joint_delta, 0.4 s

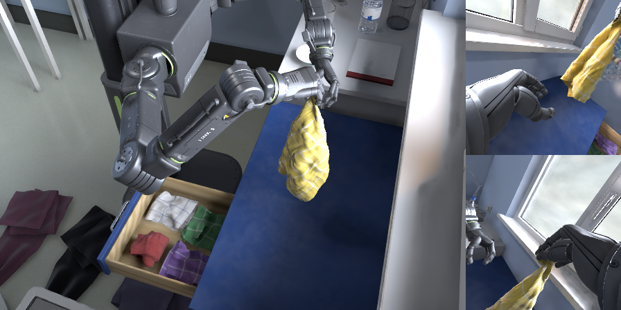R joints 89 69 -48 101 109 -63 5, 510 -251 545, 27 46 -84, 73 47 50, 0, tips 13 39 105, 18 43 106, 4 42 107, -10 39 102, -23 40 92. L joints 94 36 -93 106 88 -25 74, 502 -78 360, -29 -78 -55, -94 34 0, 29, tips 13 -18 105, 18 -60 105, 3 -60 105, -11 -60 102, -23 -62 92. Torso joints 566. Base. Camera 606 -992 1217, -23 60 -77, 95 32 -3

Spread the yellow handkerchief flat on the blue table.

R474454549441623467335500t503523490i498485493m500491495r500501500l500501500 L499500499500498502500501t500499500m500499500l500500500 T501 B500500500
